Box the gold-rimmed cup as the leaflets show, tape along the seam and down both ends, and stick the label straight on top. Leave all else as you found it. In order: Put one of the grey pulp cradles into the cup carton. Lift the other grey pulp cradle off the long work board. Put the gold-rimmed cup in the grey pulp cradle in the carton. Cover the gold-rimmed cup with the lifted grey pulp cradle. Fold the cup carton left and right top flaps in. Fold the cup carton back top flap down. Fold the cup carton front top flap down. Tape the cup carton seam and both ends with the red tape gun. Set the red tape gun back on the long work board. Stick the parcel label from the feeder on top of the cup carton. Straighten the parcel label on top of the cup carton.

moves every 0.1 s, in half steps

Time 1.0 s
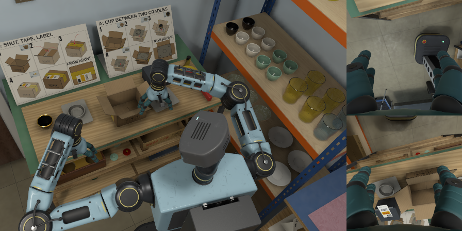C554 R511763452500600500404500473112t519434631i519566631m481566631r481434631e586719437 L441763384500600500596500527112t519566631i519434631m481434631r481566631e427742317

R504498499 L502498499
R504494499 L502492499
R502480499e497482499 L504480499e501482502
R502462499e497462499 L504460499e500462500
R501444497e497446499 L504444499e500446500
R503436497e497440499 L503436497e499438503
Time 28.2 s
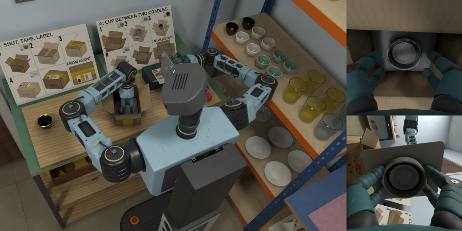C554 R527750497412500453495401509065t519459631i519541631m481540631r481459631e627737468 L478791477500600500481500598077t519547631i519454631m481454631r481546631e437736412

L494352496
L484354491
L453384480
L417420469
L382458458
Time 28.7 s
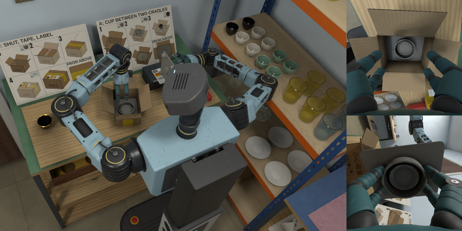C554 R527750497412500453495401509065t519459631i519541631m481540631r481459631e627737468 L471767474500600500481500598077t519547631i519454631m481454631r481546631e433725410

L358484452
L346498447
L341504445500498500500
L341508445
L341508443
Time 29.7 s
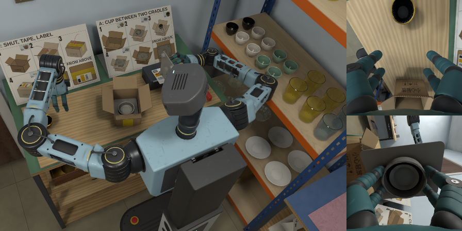C554 R526750497412500453495401509065t519459631i519541631m481540631r481459631e627737468 L412769456501600500481500598077t519547631i519454631m481454631r481546631e414725379

L350516446
L379538455
L412564467
L451592481
L478608491
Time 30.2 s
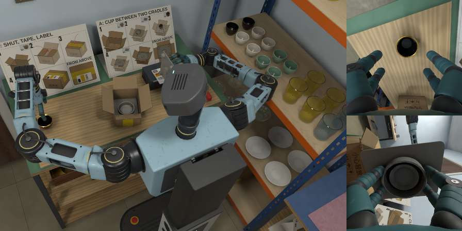C554 R526750497412500453495401509065t519459631i519541631m481540631r481459631e627737468 L389780448501600500481500598077t519547631i519454631m481454631r481546631e413727375

L492600496
L499580498
L502550499
L504526499501500502500
hold
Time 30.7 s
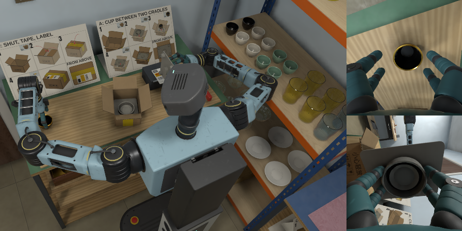C554 R526750497412500453495401509065t519459631i519541631m481540631r481459631e627737468 L388792448501600500480500598077t519547631i519454631m481454631r481546631e414732375

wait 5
L502498499
hold
hold
L503504501
L504512505
L505522509
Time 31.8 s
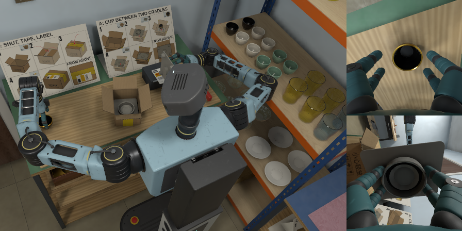C554 R526750497412500453495401509065t519459631i519541631m481540631r481459631e627737468 L388793448500600500480500598077t519547631i519454631m481454631r481546631e414733376

L506532511
L505538507e506508513
L503538503
L503532501
L502524499
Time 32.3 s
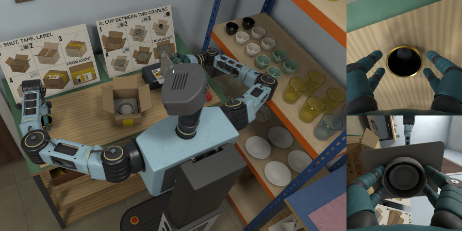C554 R526750497412500453495401509065t519459631i519541631m481540631r481459631e627737468 L389800450500600500480500598077t519547631i519454631m481454631r481546631e415734378

L501516497
hold
hold
hold
hold
Lt500488500i500511500m500511500r500489500
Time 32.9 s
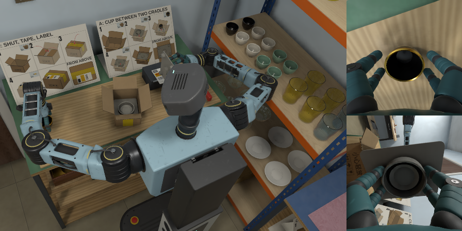C554 R526750497412500453495401509065t519459631i519541631m481540631r481459631e627737468 L389802450500600500480500598076t519546631i519454631m481454631r481546631e415735378

hold
Lt500489500i500511500m500511500r500489500
Lt500488500i500512500m500512500r500488500
Lt500488500i500512500m500512500r500488500
Lt500499499i500502499m500502499r500498499
Lt500497499i500507499m500506499r500495499
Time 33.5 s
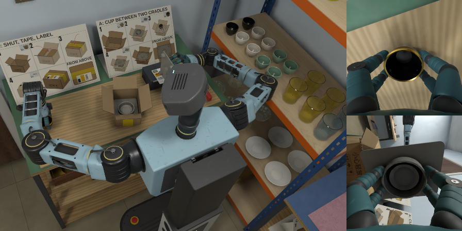C554 R526750497412500453495401509065t519459631i519541631m481540631r481459631e627737468 L389802450500600500480500598050t519532632i519466632m481467632r481532632e415735378

Lt500494498i500513497m500512497r500490497
Lt500491498i500515497m500514497r500487497
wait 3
L501490497
L501480497
L501460497
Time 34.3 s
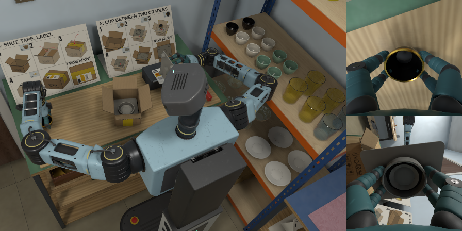C554 R526750497412500453495401509065t519459631i519541631m481540631r481459631e627737468 L389801450500600500480500598049t519532631i519467631m481468631r481532631e415735378

L501438497
L501408497
L502384499
L502364499
L504352499500498500500
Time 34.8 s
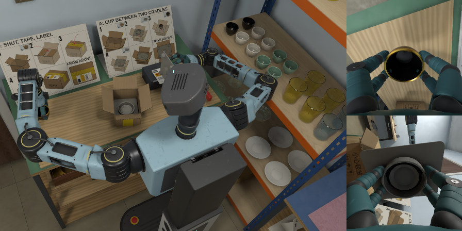C554 R526750497412500453495401509065t519459631i519541631m481540631r481459631e627737468 L389784450500600500480500598049t519532631i519467631m481468631r481532631e414729377

L517358500
L536374507
L572412519
L604446532
L632474539
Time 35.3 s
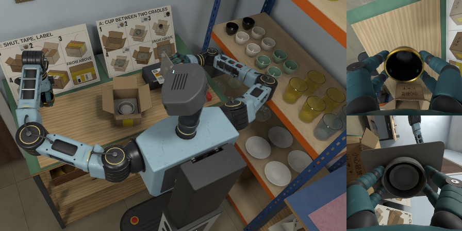C554 R526750497412500453495401509065t519459631i519541631m481540631r481459631e627737468 L398762452499600501480499598049t519532631i519467631m481468631r481532631e414722378

L647488545
Re498504501 L653496545e516498545
Re499494503 L655498546
L655500546
R501498497 L655500546
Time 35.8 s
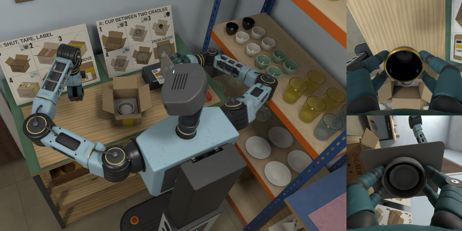C554 R526750497412500453495401509065t519459631i519541631m481540631r481459631e627737468 L430761463499600500480500598049t519532631i519467631m481468631r481532631e417722387

L657500545
L657498543
L655498544
L653500545
L650502543
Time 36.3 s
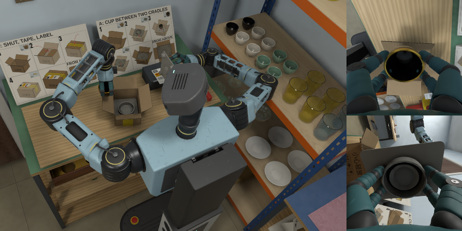C554 R527750497412500453495401509065t519459631i519541631m481540631r481459631e627736468 L457761471499600500480500598049t519532631i519467631m481468631r481532631e426721403

L640508538
L612530529
L579552519
L544560510
L518556504
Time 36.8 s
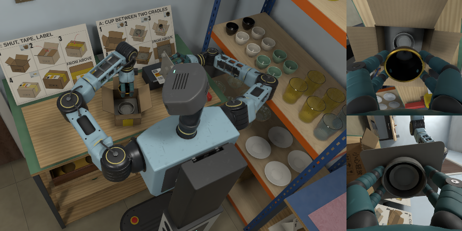C554 R527750497412500453495401509065t519459631i519541631m481540631r481459631e627736468 L478769478499600500480500598049t519532631i519467631m481468631r481532631e437724414

L506536500
L501518497
hold
hold
hold
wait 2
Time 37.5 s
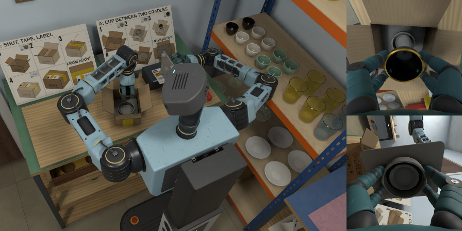C554 R527750497412500453495401509065t519459631i519541631m481540631r481459631e627736468 L479772478500600500480500598049t519532631i519467631m481468631r481532631e437726414

hold
L499500496
L496500495
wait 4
L501506497500502500500
L501518497500504500500
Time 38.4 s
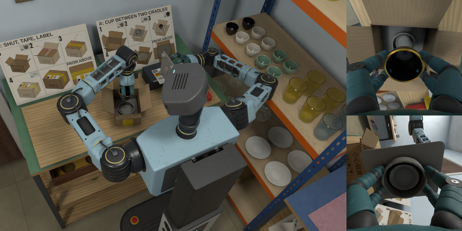C554 R527750497412500453495401509065t519459631i519541631m481540631r481459631e627736468 L479772478500600500480500598049t519532631i519467631m481468631r481532631e437726414

L501538496500508500500
L501556496500508500500
L501572496
L501582496
L501580496
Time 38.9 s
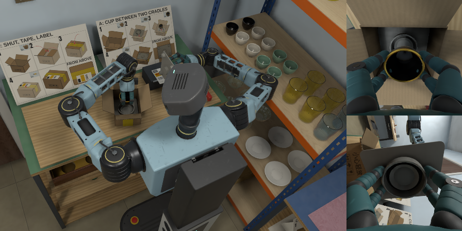C554 R527750497412500453495401509065t519459631i519541631m481540631r481459631e627736468 L479782477500600500484500599049t519532631i519467631m481468631r481532631e437731413

L499570496
L499556496
L499542498t499492499i501514497m501513497r501488498
L499530496i501514497m501513497r501488498
L499520498i501513498m501512498r501488498
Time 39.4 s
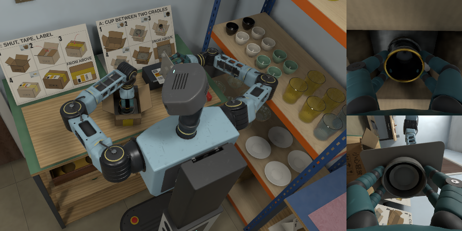C554 R527750497412500453495401509065t519459631i519541631m481540631r481459631e627736468 L479795477500600500484500599049t519532631i519467631m481468631r481532631e438736413

Li501513498m501512498r501488498
Li501513498m501512498r501488498
Li501513498m501512498r501488498
L499500496i501513498m501512498r501488498
Li501513498m501512498r501488498
Li501513498m501512498r501488498
Lt500494499i501510498m501509498r501491498
Lt500498500i500503500m500503500r500497500
Lt500501500i500499500m500499500r500501500
Lt500503500i500497500m500497500r500503500
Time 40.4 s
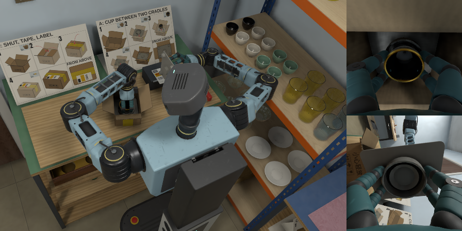C554 R527750497412500453495401509065t519459631i519541631m481540631r481459631e627736468 L479797477500600500484500599051t519533631i519466631m481467631r481533631e438737413

Lt500505500i500495500m500495500r500505500
Lt500510500i500491500m500491500r500509500
Lt500508500i500493500
Lt500504500i500496500m500495500r500505500
hold
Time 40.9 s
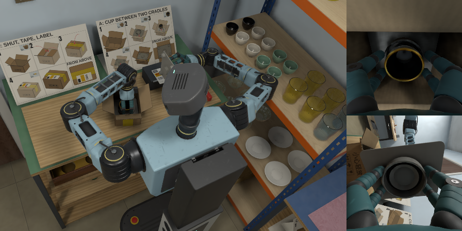C554 R527750497412500453495401509065t519459631i519541631m481540631r481459631e627736468 L479797477500600500484500599068t519542631i519458631m481459631r481541631e438737413

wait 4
L501494497
L501484497
L501466496
L499444496
L499416496
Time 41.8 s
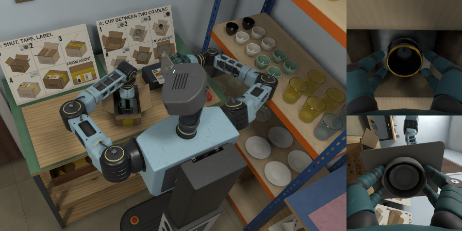C554 R527750497412500453495401509065t519459631i519541631m481540631r481459631e627736468 L479792477500600500484500599068t519542631i519458631m481458631r481542631e437735413

L499392496
L499374496502500499500
L497368492504506494500
L488386485518526473500
L477412476537550447500
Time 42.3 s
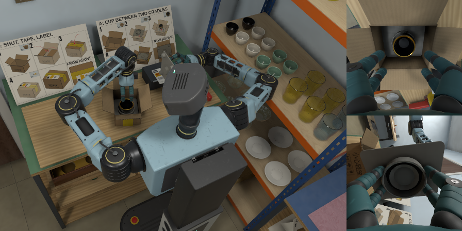C554 R527750497412500453495401509065t519459631i519541631m481540631r481459631e627736468 L479770477504600503488497599068t519542631i519458631m481458631r481542631e434726411

L468436469557568432500
L463452466572576426500
L462460464585574428500
R496498495 L463464466595568431500
R471500483 L463466466602560435500
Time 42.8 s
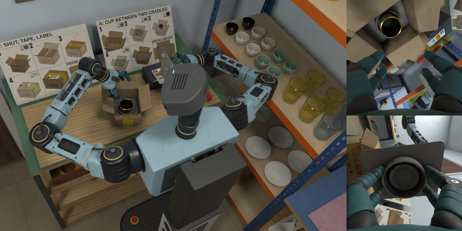C554 R526750497412500453495401509065t519459631i519541631m481540631r481459631e627736468 L474759471556577531523450584068t519542631i519458631m481458631r481542631e418738385

R440500466 L464468468610550439500
R408500449 L462470469616538443500
R390498439 L462474471615526446500
R379498432499502498500 L468478475599514455500
R377498430 L475484483577506465500
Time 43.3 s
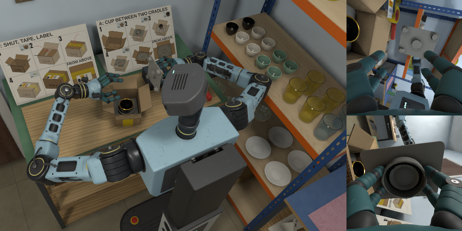C554 R512750489412500453495401509065t519459631i519541631m481540631r481459631e621740472 L469752466586524545513405527068t519542631i519458631m481458631r481542631e420755365

R377498430 L486492490549502477500
R381498431
R399498442500500500500 L497500497
R423498455
R454498471
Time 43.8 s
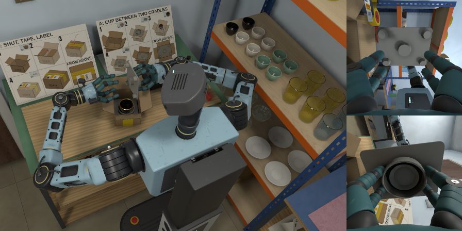C554 R487750476412500453495401510065t519459631i519541631m481540631r481459631e608745477 L467750465588500547500400500068t519542631i519458631m481458631r481542631e423761363

hold
hold
hold
hold
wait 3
R504500499 L506498498
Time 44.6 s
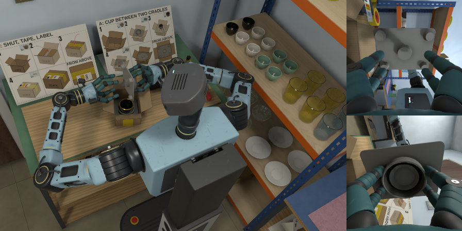C554 R485750475412500453494401510065t519459631i519541631m481540631r481459631e606745478 L467750465588500547500400500068t519542631i519458631m481458631r481542631e423761363

hold
hold
R502498499
hold
hold
L507500502t500488500i500512500m500512500r500488500
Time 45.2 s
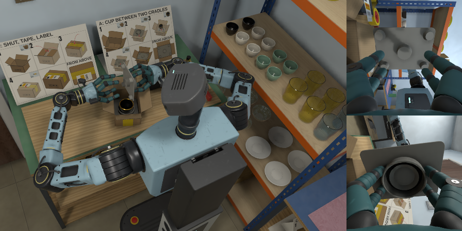C554 R485750475412500453494401510065t519459631i519541631m481540631r481459631e606745478 L467750465588500547500400500068t519542631i519458631m481458631r481542631e423761363

L515500506
L525500512t500488500i500512500m500512500r500488500
L535500515t500489500i500512500m500512500r500488500
L538500519t500497499i500505499m500505499r500495499
L537500517497500499500t500496500i500504500m500504500r500496500
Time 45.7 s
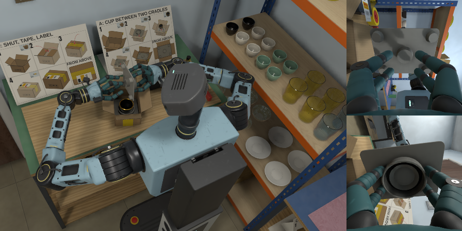C554 R485750475412500453494401510065t519459631i519541631m481540631r481459631e606745478 L471750467588500547500400500037t519526631i519473631m481472631r481528631e424762366

L532498514t500498499i500504499m500504499r500496499
L527498512t500494499i500509498m500508498r500492498
L522498507t500499500i500502500m500502500r500498500
L515500506t500496500i500506499m500506499r500494499
L510500503t500500501i500501501m500501501r500500501
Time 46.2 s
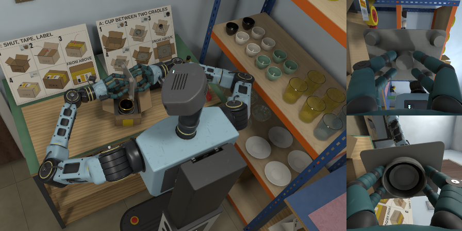C554 R485750475412500453494401510065t519459631i519541631m481540631r481459631e606745478 L477750470588500547499400501027t519522630i519479630m481479630r481521630e425763369

Lt500501501i500498501m500498501r500502501
Lr500503501
hold
hold
Lt500495500i500505500m500505500r500496500
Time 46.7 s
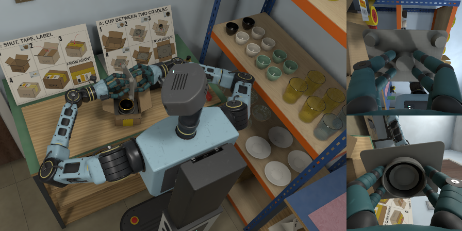C554 R485750475412500453494401510065t519459631i519541631m481540631r481459631e606745478 L477750471588500547499400501029t519523631i519478631m481477631r481523631e425763369

Lm500505500
Lt500494500i500505500m500505500r500495500
Lt500494500i500505500m500505500r500496500
Lt500494500i500505500m500505500r500496500
Lt500500499i500505500m500505500r500496500
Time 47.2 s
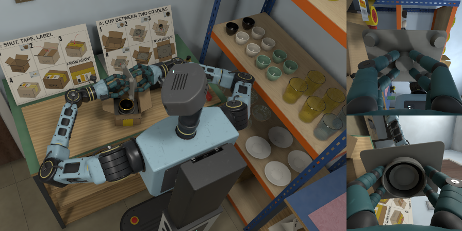C554 R485750475412500453494401510065t519459631i519541631m481540631r481459631e606745478 L477750471588500547499400501015t519516632i519484631m481485631r481516631e425763369

Ri501492499m500492500r501508499 Li500501500m500505500r500496500
Lt500497499i500502499m500501500r500499500
Lt500492499i500507498m500505498r500494498
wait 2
Li500506497m500505498
Li500507497
hold
Lr500495498
Lt499495498m500505498
hold
Rt500504500i501495500m500495500r501507500 Lm500506498
